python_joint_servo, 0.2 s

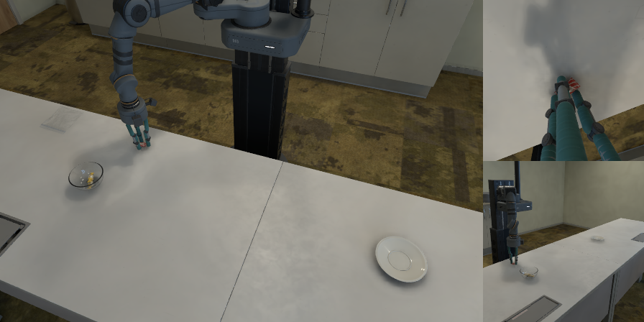R joints 64 -36 78 88 -4 16 -50, 460 -320 14, 0 0 -100, 30 -95 0, 29. Torso joints 865. Base. Camera 1265 410 975, -64 -24 -73, -35 94 -1
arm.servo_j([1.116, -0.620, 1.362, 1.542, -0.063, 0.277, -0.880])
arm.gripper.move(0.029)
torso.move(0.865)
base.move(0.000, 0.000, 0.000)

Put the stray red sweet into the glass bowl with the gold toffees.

arm.gripper.move(0.026)
